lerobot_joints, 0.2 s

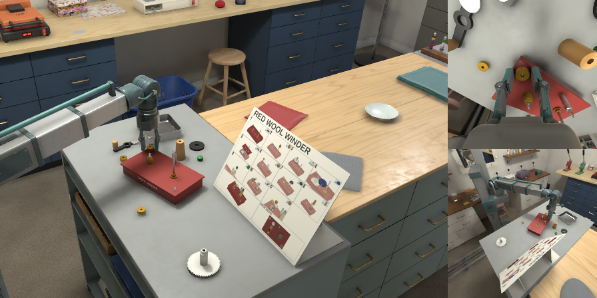R joints 54 94 135 135 0 -94 -39, 477 -591 66, 0 0 -100, -25 -97 0, 34. Torso joints 635. Base. Camera -911 -515 986, 80 -20 -56, -22 -98 4
{"j1.pos": 54.2, "j2.pos": 93.9, "j3.pos": 135.1, "j4.pos": 135.1, "j5.pos": 0.0, "j6.pos": -93.7, "j7.pos": -39.5, "grip.pos": 36, "t1.pos": 634.6, "forward.pos": 0.0, "left.pos": 0.0, "turn_left.pos": 0.0}

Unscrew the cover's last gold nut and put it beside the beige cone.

{"j1.pos": 54.1, "j2.pos": 93.8, "j3.pos": 135.2, "j4.pos": 135.2, "j5.pos": -0.2, "j6.pos": -93.7, "j7.pos": -0.9, "grip.pos": 36, "t1.pos": 634.6, "forward.pos": 0.0, "left.pos": 0.0, "turn_left.pos": 0.0}
